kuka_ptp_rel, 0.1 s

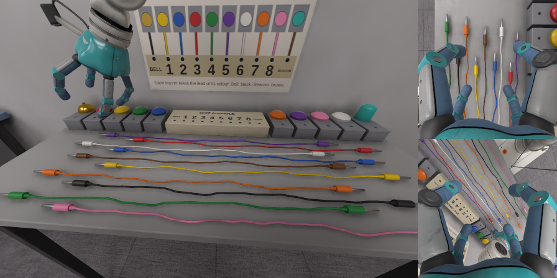R joints 113 32 -67 89 116 -105 -11, 373 -27 391, -3 -9 -99, -12 99 -9, 86, tips 0 -53 123, 46 0 123, 0 46 123, -46 0 123. L joints 102 39 -106 94 91 -93 -67, 474 239 168, 3 56 -83, 74 54 39, 85, tips 0 53 123, 46 0 123, 0 -46 123, -46 0 123. Torso joints 429. Base. Head 0 35. Camera 165 0 278, 82 0 -57, 0 -100 0

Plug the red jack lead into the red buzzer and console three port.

R: PTP_REL {A1 -0.37, A2 2.24, A3 -1.90, A4 1.88, A5 0.13, A6 0.99, A7 -2.44}
R: GRIP(68.3)
R: SET_thumb({thumb_x 0.0, thumb_y 2.0, thumb_z -0.1})
R: SET_index({index_x -4.5, index_y 0.0, index_z -0.1})
R: SET_middle({middle_x 0.0, middle_y -4.5, middle_z -0.1})
R: SET_ring({ring_x 4.5, ring_y 0.0, ring_z -0.1})
L: PTP_REL {A1 -0.06, A2 -0.28, A3 0.03, A4 -0.55, A5 -0.01, A6 -0.01, A7 -0.25}
L: GRIP(67.7)
L: SET_thumb({thumb_x 0.0, thumb_y -2.0, thumb_z -0.1})
L: SET_index({index_x -3.6, index_y 0.0, index_z -0.1})
L: SET_middle({middle_x 0.0, middle_y 3.6, middle_z -0.1})
L: SET_ring({ring_x 3.6, ring_y 0.0, ring_z -0.1})
SET_torso({t1 -1.4})
